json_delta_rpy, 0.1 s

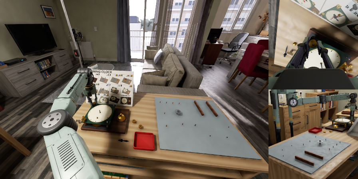R 872 200 93, 0 0 -100, 19 -98 0, 24. Base. Camera 243 -14 607, 82 -13 -56, -16 -99 0

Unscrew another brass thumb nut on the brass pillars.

{"arm": {"position": {"x": 0.8, "y": -0.3, "z": 0.2}, "rotation": {"roll": 0.0, "pitch": 0.0, "yaw": 12.3}, "grip": 0.12}}
